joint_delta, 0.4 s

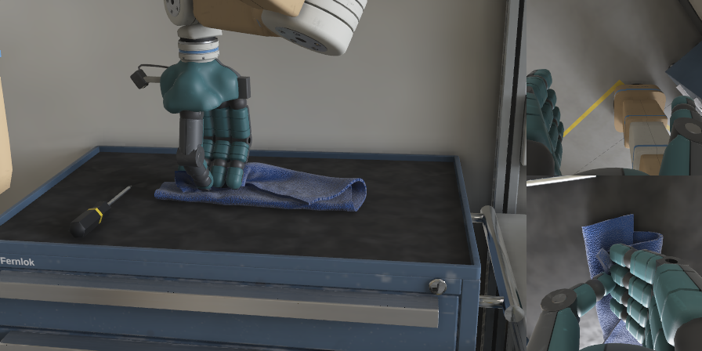R joints 0 59 89 58 -89 54, 383 -586 41, 0 -1 -100, 58 -82 1, 0, tips 0 -12 179, 43 5 183, 14 5 183, -14 5 183, -43 5 183. L joints 49 13 57 15 -105 97, 652 241 98, 0 0 -100, 0 -100 0, 156, tips 0 97 180, 43 -93 183, 14 -93 183, -14 -93 183, -43 -93 183. Torso joints 728. Camera -586 -41 407, 79 -53 -32, -56 -82 -3

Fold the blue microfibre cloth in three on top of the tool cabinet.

R458516551516511484500t500527485i500488494m500488494r500488494l500488494 L500500499500501500500
